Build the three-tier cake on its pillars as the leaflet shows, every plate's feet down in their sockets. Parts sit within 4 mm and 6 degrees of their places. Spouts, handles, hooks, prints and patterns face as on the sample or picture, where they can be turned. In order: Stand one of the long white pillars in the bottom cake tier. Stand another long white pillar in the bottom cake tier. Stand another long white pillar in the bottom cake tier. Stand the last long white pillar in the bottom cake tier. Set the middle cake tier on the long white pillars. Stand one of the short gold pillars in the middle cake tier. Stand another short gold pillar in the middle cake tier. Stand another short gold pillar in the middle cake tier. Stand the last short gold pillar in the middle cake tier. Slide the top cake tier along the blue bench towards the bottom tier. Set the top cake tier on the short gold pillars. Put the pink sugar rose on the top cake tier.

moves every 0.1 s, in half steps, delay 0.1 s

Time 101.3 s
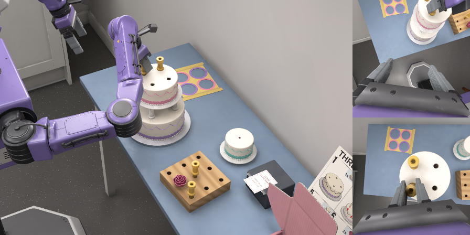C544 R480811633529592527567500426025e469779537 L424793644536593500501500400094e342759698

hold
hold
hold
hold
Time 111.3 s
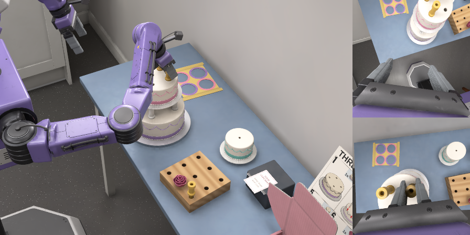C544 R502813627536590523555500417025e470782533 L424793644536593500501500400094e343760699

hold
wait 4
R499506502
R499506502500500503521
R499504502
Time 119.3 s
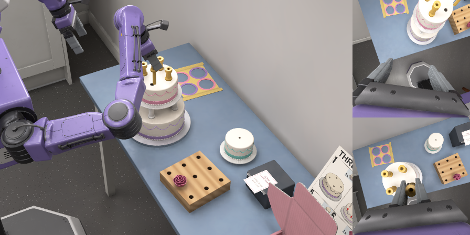C544 R490792615537592515538500407024e469771527 L424793644536593500501500400094e343759699

R495514516
hold
hold
hold
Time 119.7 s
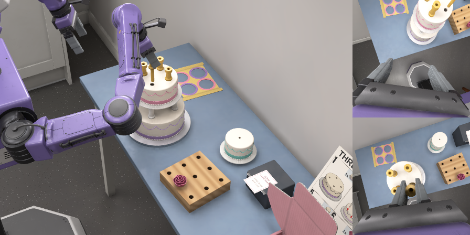C544 R488794619537592515538500407024e469771531 L424793644536593500501500400094e343760699

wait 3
R497510500
R497520500
R497530500
R499538502
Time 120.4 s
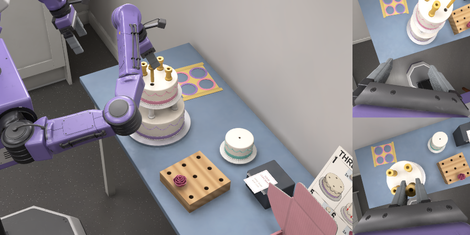C544 R488795619537592515538500408024e469772531 L424793644536593500501500400094e343760699

R500548500
R500558500
R500568500
R500574500
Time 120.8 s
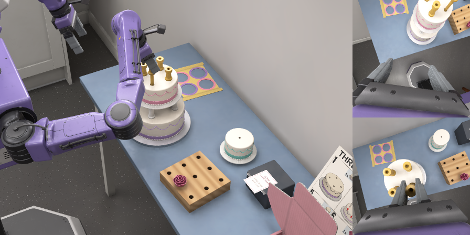C544 R488801619538591516538500407024e470775530 L424793644536593500501500400094e343760699

R500570500
R500560500
R500542500
hold
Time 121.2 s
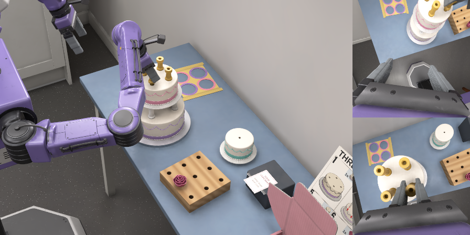C544 R488810619538591516538500407024e471781529 L424793644536593500501500400094e343760699

hold
hold
hold
hold
hold
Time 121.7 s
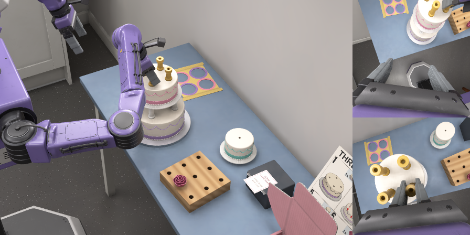C544 R488812618538591516538500407024e471782528 L424793644536593500501500400094e343760699

hold
hold
hold
hold
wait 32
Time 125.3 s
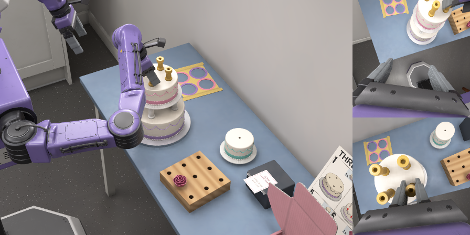C544 R488813618538591515538500407024e471782529 L424793644536593500501500400094e343760699

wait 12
R499506504500498503522
R499504504
R500498503
R500490500500500500500
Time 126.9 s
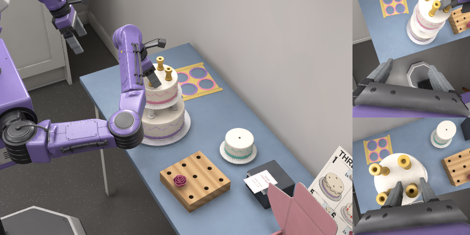C544 R488813619537592516539500408046e471782529 L424793644536593500501500400094e343760699

R498478499
R500466500
R500440500
R500418500
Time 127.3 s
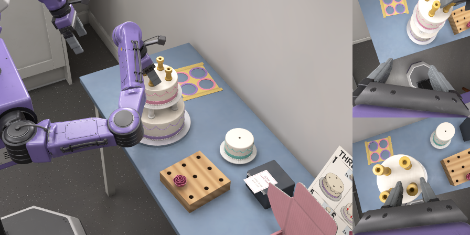C544 R488810619537592515539500408046e471781529 L424793644536593500501500400094e343760699

R500406500
R498410499
R498428499
R500450500
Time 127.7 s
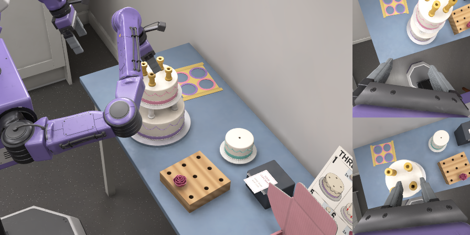C544 R488796619537592515538500408046e469773530 L424793644536593500501500400094e343760699

R500472500
hold
hold
hold
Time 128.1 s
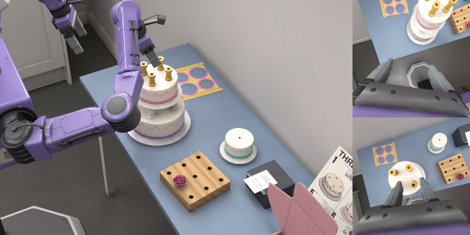C544 R488791619537592515538500408046e468769531 L424793644536593500501500400094e343760699

hold
B504500500
B515500500
B530500500
B545500500
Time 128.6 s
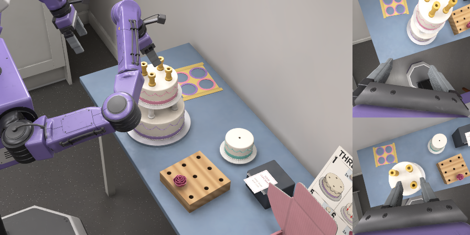C544 R489790619537591516539500408046e470769532 L425793645537593500501500400094e345760700

B555500500
B560500500
B558500500
B551500500
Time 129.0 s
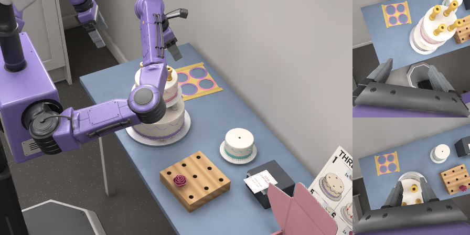C544 R508791629537592515538500408046e488769541 L445793655536593500501500400094e363760709

B539500500
B525500500
hold
hold
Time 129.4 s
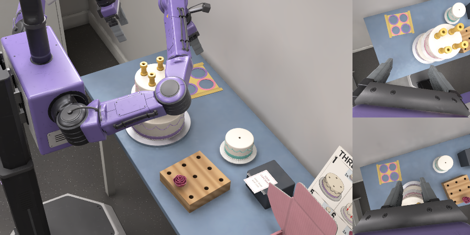C544 R524792637537592515538500408046e504769549 L461794663536593500501499400094e378760716

hold
hold
R504502501
hold
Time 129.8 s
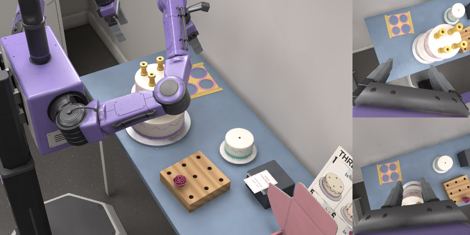C544 R523791637537592516539500408046e504769549 L459793662536593500501500400094e378760717

hold
hold
hold
hold
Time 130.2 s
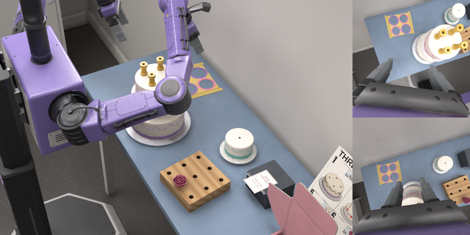C544 R523791637537592515539500408046e504769549 L460793662536593500501500400094e378760717

hold
R506506492502504501500
R512514481500512503500
R527530465502522507500
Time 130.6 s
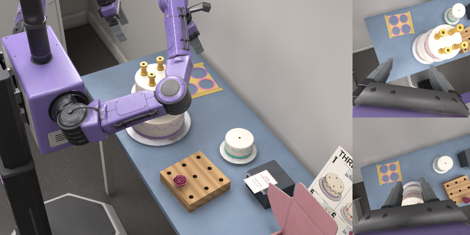C544 R524791637537592515538500408046e504769549 L460793662536593500501500400094e378760717

R540544447503532510500
R551556436503540512500
R554562428505546514500
R557564425505548514500
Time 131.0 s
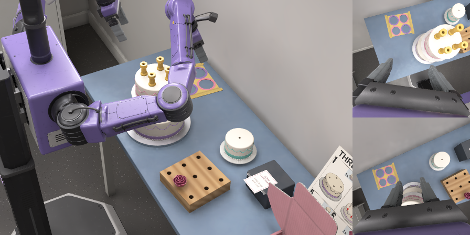C544 R529797630535593512524503403046e505772544 L460793662536593500501499400094e378760717

R555564424505548514500
R555564424505548514500
R557564425505548514500
R557564425505548514500
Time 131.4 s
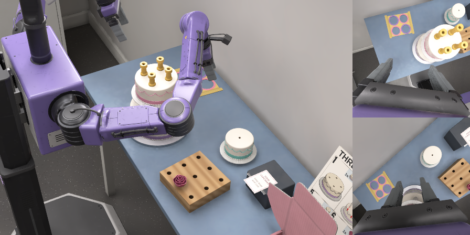C544 R538807618530595506498507400046e507779536 L460793662536593500501500400094e378760717

R557564425505548514500
R556566427504548515500
R554564425505548514500
R556564427505550514500e496540469 Le500500500
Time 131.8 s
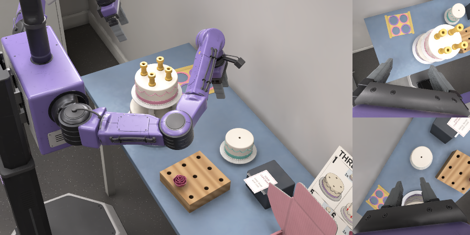C544 R547817606523597501471508405046e506785529 L460793662536593500501500400094e378760717

R554564425505548514500
R556564427505548514500
R556564427505548514500
R556564427505548514500
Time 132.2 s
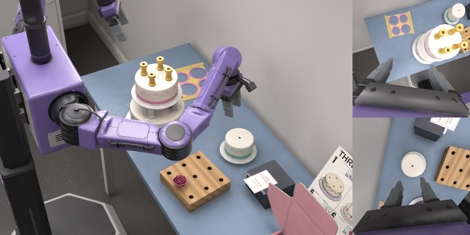C544 R555828595515599499447507416046e506791524 L460793662536593500501500400094e378760717

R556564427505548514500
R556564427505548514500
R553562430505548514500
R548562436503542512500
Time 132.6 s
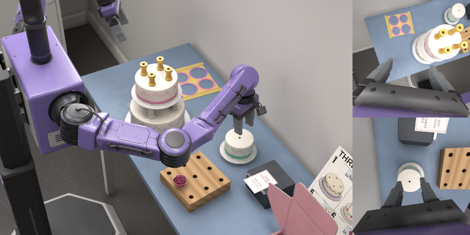C544 R564838583507600499426504433046e505795522 L460793662536593500501500400094e378760717

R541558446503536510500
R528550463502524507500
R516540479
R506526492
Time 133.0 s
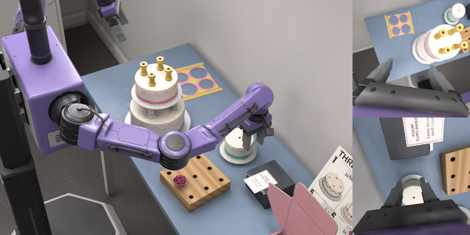C544 R571847574500600500413500450046e505798523 L460793662536593500501500400094e378760717

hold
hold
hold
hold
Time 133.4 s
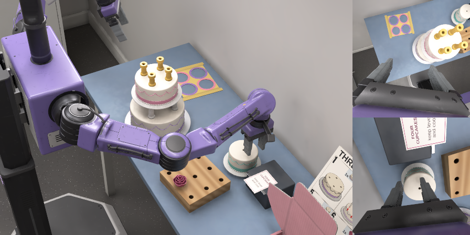C544 R572851573500600500412500452046e505800523 L460793662536593500501500400094e378760717

hold
hold
R500484500
R500464500
R500428500
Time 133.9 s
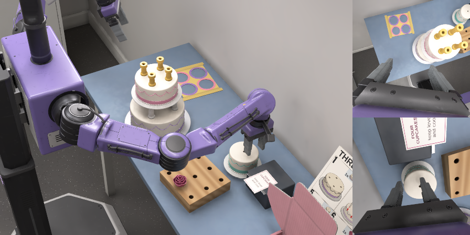C544 R572850573500600500412500452046e505799523 L460793662536593500501500400094e378760717

R500396500
R500370500
R498356499e504434511
R499350502
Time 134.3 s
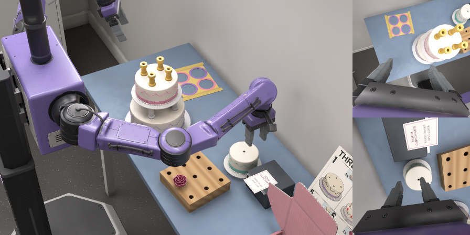C544 R572837573500600500412500452046e505793523 L460793662536593500501500400094e378760717

R499352502
R499364502
R498380499
R497408500
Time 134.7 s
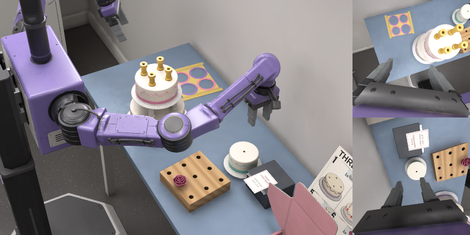C544 R572814573500600500412500452046e506781527 L460793662536593500501500400094e378759717

R498436499
R500464500
hold
hold
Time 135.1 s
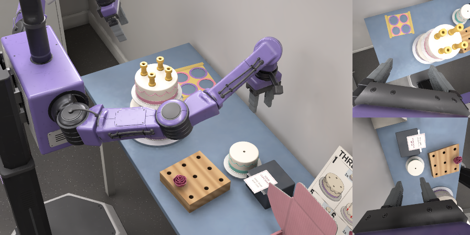C544 R572801573500600500412500452046e505773530 L460793662536593500501500400094e378759717

hold
hold
B500500497
B501500487
B503500471
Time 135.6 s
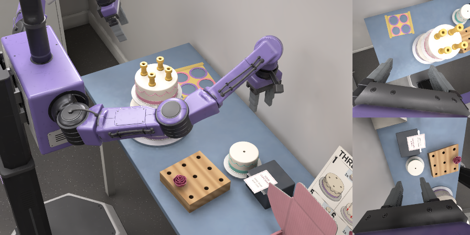C544 R572800573500600500412500452046e505773530 L460793662536593500501500400094e379759717

R501502496500502500500 B505500455
R502502494 L504500495 B506500442
R502502494 B506500433
B507500426
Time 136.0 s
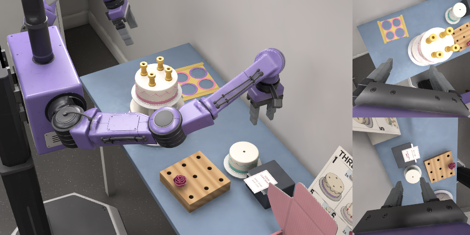C544 R571801553500600500407500463046e499773518 L469793655536593496490499400094e394759718

R497498498 B508499423
B508499422
B507499426
L501500498 B506500433
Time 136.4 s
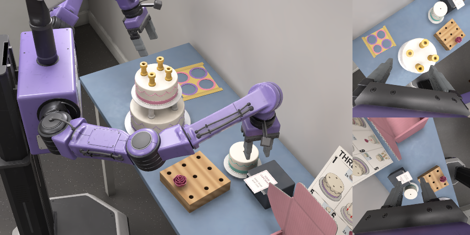C544 R562800517500600500401500484046e485773498 L485793637534593488469500405094e425759715

B506500442
R499498502 B505500454
L499500504 B503500468
R502500504 B501500484
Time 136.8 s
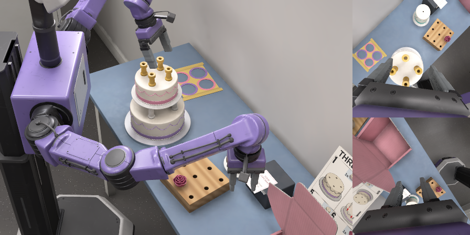C544 R550800489500600500400500501046e471773484 L494793621532593483453500412094e449759708

R502498507
hold
hold
L500500500
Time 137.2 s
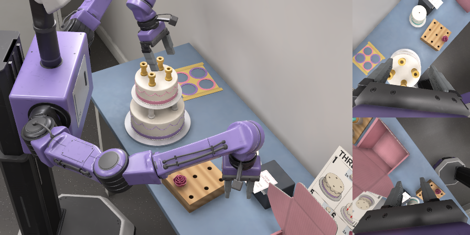C544 R547800486500600500400500504046e468773482 L495793619531593482451500413094e453759707

hold
R498500499
hold
hold
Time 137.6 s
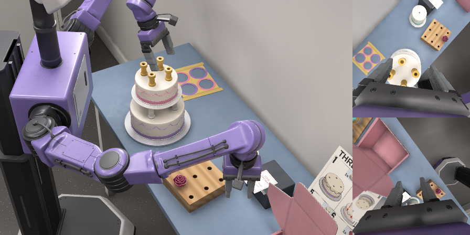C544 R548801486500600500400500503046e468773482 L495793619531593482451500413094e452759707

hold
hold
L508506496496498502460
L518514493492494504460
L536528485482488507460
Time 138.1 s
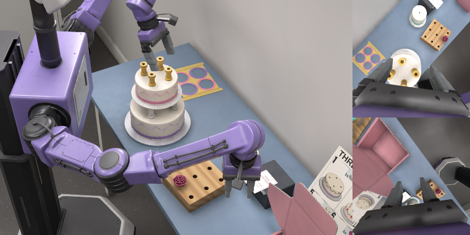C544 R548800486500600500400500503046e468773482 L496793619531593482451499413094e452759707

L554540478474484511500
L569550472466480512500
L577556468462478514460
L581558466459476514460
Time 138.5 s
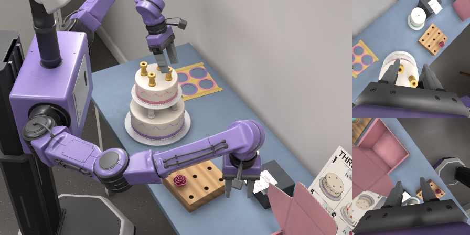C544 R548800486500600500400500503046e468773482 L503798616528592473458487410054e455763707

L583558467459474514500
L584558466459474514500
L584558466461474515500
L584558466460474517500
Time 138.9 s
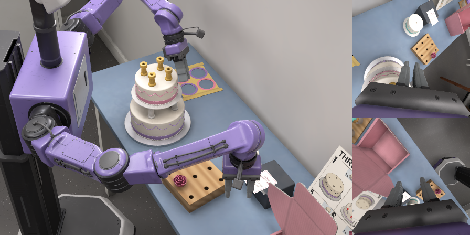C544 R548800486500600500400500503046e468773482 L515808611525587457472464411014e460769706

L584558468459474514500
L584558468459474514500
L584556468459476514500
L586556470459476514500
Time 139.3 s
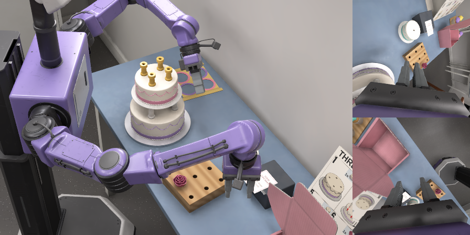C544 R548800486500600500400500503046e468773482 L529817605525578443488444418014e465776704

L587556468459474514500
L587556468459474514500
L586556470459474514500
L583566470461476515500
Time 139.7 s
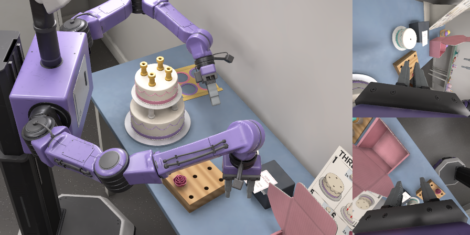C544 R548800486500600500400500503046e468773482 L542826600527567431504427431014e471784700

L578576474465476513500
L560586480472482511500
L540588487481486506500
L520574493
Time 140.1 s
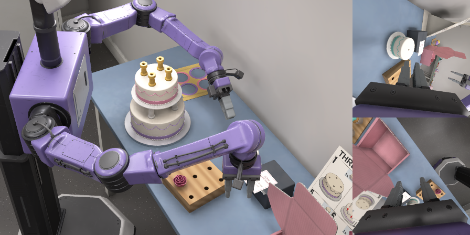C544 R548800486500600500400500503046e468773482 L554837596531555422517416448014e476795694

L510554497
L503530500
hold
L500504500
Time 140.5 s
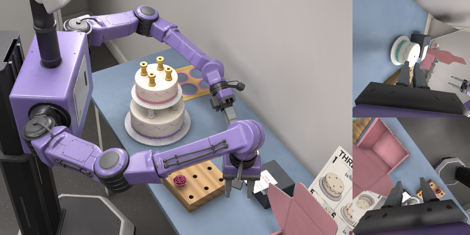C544 R548800486500600500400500503046e468773482 L557847595533552421520414452014e477801692

hold
hold
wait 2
L500514497
L500530493
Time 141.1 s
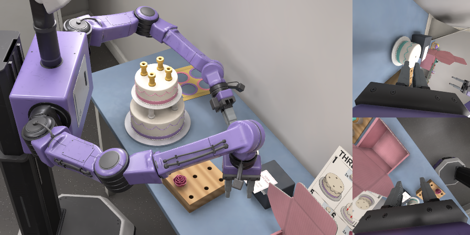C544 R548800486500600500400500503046e468773482 L557848595533551421520414453014e477802692

L501562488
L502586484
L502596484
L502592484
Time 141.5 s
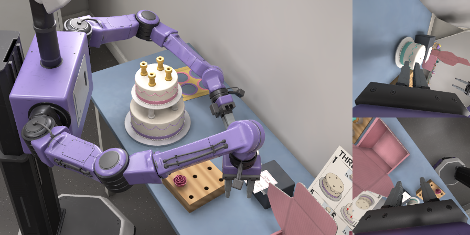C544 R547800486500600500400500503046e468773482 L557855593533551421520414452014e477806690

L503574490
L502554494
L502534494500500500500
L503518492
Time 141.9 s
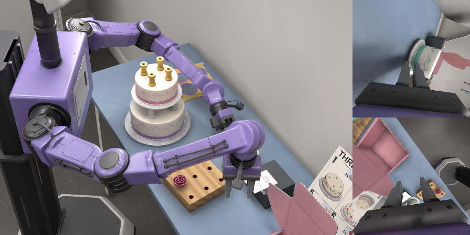C544 R548800486500600500400500503046e468773482 L558868591533551421520414453014e478814685

L505508486
L505504484
L506504482
L505502486
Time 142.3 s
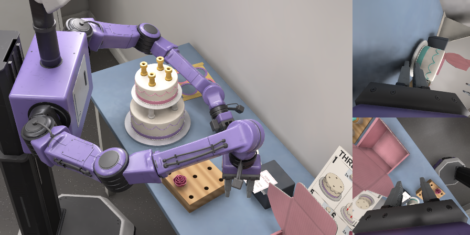C544 R547800486500600500400500503046e468773482 L558870590533551421520414453014e478815683

hold
hold
L502502494499500502497
hold
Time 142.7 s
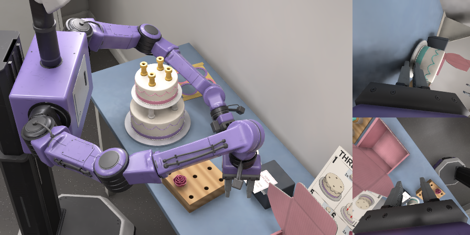C544 R547800486500600500400500503046e468773482 L559870589533551421520414453014e479815682

L501500496500500500497
hold
L500498500500500500497
hold
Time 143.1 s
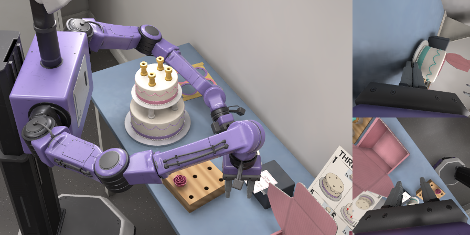C544 R548801486500600500400500504046e468773482 L559871588533552421520414452006e479815682

hold
L499500502500500500507
hold
hold
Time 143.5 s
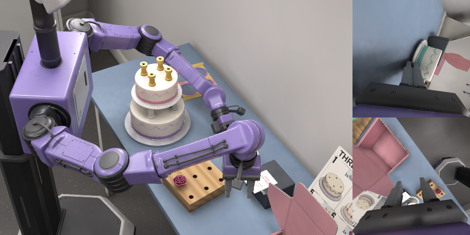C544 R548800486500600500400500504046e468773482 L559870588533551421520414453005e479815682

L499498504
L496496512
L493496520
L489496524
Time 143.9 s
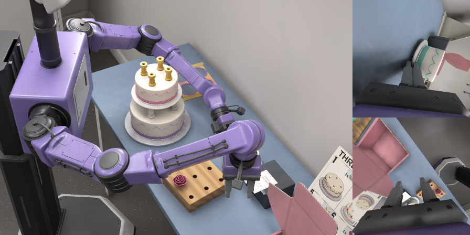C544 R548800486500600500400500503046e468773482 L559870588533552421520414452005e479815682

L487498530
L486498535
L483498540
L481498546
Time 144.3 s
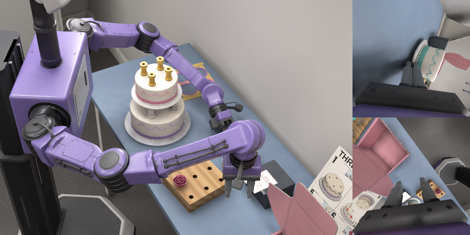C544 R548800486500600500400500503046e468773482 L557870593533552421520414452005e477815686

L478498549
L479500551
L479500551500500500497
L479500551
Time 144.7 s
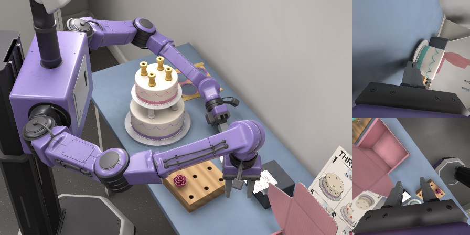C544 R548800486500600500400500503046e468773482 L554870600533551421520414453002e473814692

L480500550
L483500535
L490500520
hold
